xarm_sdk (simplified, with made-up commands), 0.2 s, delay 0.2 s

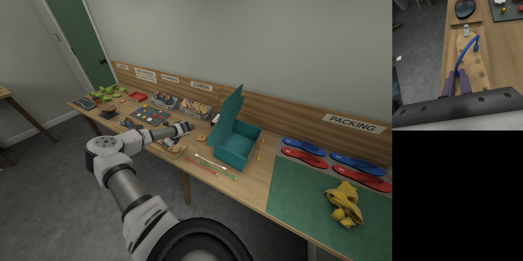R 794 242 53, 21 64 -74, 96 -29 1, 11. Base. Camera 252 5 664, 74 5 -67, 6 -100 0
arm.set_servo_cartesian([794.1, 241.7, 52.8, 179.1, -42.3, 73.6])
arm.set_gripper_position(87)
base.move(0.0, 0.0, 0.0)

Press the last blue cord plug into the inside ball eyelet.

arm.set_servo_cartesian([794.2, 241.8, 39.4, 179.3, -41.6, 73.4])
arm.set_gripper_position(0)
